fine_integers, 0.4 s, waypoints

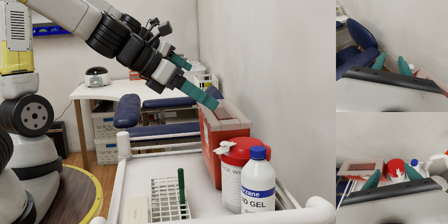R 564 -42 1147, 76 16 -63, 21 -98 0, 79. L 564 437 1158, 71 41 -58, 50 -87 0, 42. Camera 448 -827 1341, 4 96 -27, 100 -6 -7
56407,-4172,114659,-27363,-2902,-13143,7864,56407,43746,115839,-25101,-6667,-13004,4234

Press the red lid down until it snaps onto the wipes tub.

55089,-4441,115546,-27330,-2782,-13333,7864,56474,43731,115829,-25101,-6660,-13008,4234
